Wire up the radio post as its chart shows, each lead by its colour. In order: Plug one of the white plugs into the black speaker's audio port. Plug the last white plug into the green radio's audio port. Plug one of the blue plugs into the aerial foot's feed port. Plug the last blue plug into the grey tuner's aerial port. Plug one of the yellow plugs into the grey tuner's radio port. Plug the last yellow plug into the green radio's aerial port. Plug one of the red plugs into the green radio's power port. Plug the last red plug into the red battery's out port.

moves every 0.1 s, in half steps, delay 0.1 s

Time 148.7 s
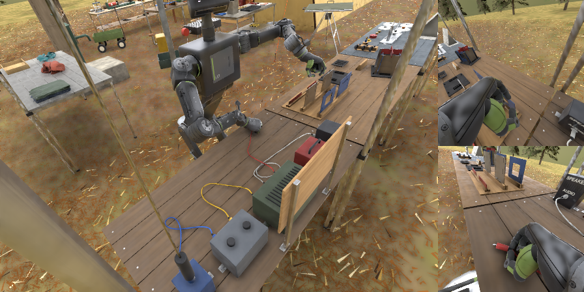C540 R529707523502588547600499496000t518537605i520554607m507543572r490540563l479539557e462640440 L614639533512589455404499473010t517471606i517435608m506456574r490460566l478460559e587597624

R498462500t501509496i499492496m500500497l501500498
R498446500t501506498i497496498m500500497r500500497l500500498
R498430500t501505498m500500497l500500498
R498424500i496496498m500500497r500501497l500500498
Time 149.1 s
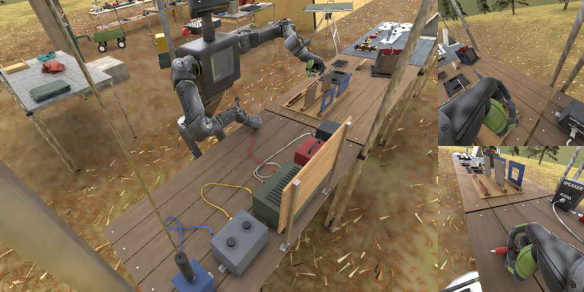C540 R528698523502588547600500496000t517537606i522553608m507543568r491540560l479539554e464634437 L614639533512589455404499473010t517471606i517435608m506456574r490460566l478460559e587597624

R496440501m500500497l500501498e517456487
R496462501m500500497e515468492
R498482500m500501498r499501499l500501499e505486497
R498494500e502498501
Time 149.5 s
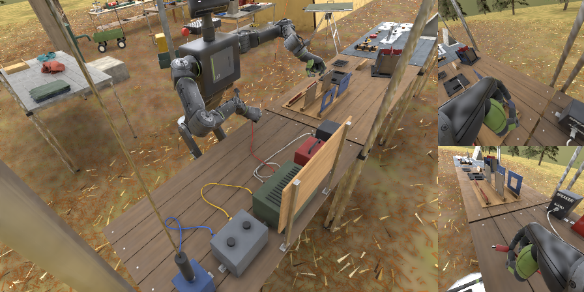C540 R528687523502588547600499496000t516537606i519554608m507543564r491541558l479540552e466627435 L614639533512588455404499473010t517471606i517435608m506456574r490460566l478460559e587597624

Re502500501
Rm500501499r500501499l500501499
R498498499
R500498494499508502500
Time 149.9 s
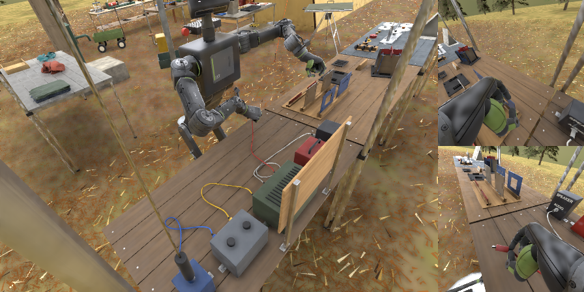C540 R528687523502588547600500496000t516537606i519554608m507545563r490542557l478541551e466627435 L614639533512589455404499473010t517471606i517435608m506456574r490460566l478460559e587597624

R504498484497518505500
R508500473498532507500
R510500465498544509500
R513500460497550511500
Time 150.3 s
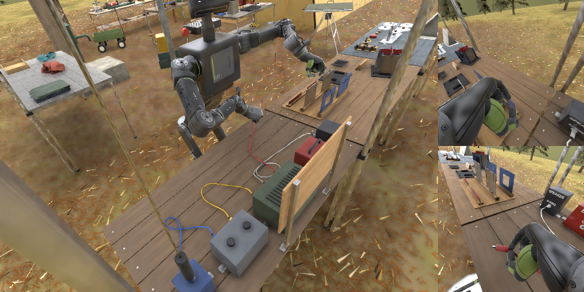C540 R530687519505589546598503483000t516537606i519554608m507545563r490542556l478542551e465629435 L614639533512589455404499473010t517471606i517435608m506456574r490460566l478460559e587597624

R515500459497552511500t502506498i501494497r500501499e509520512
R515500459499552511500e514516513
R515500459500552510500t502507497i501493496e514516513
R515502459501550512500t502506497i501495497
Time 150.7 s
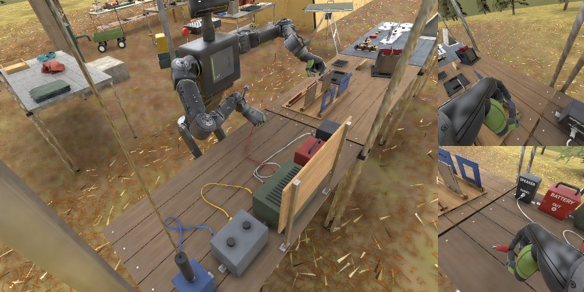C540 R534687509516590540581511442000t516536606i519553608m507545563r490543556l478542551e467635438 L614639533512589455404499473010t517471606i517435608m506456574r490460566l478460559e587597624

R515500459503550512500
R515500459505552511500
R515500461504552509500e518514516
R515500459504550509500e520510516
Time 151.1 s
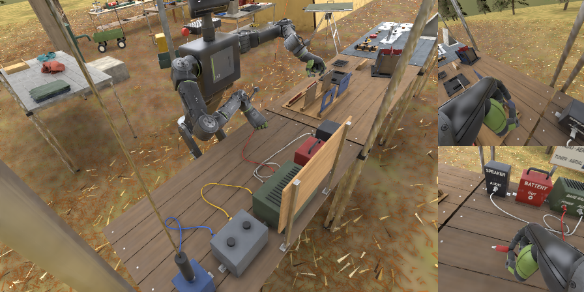C540 R538688499523591535551520416000t516536606i519553608m507545562r490543556l478542551e470639442 L614639533512589455404499473010t517471606i517435608m506456574r490460566l478460559e587597624

R515498459506550509500e518510516
R515500459508552508500e514512515
R517500461508552508500
R515500459508550508500
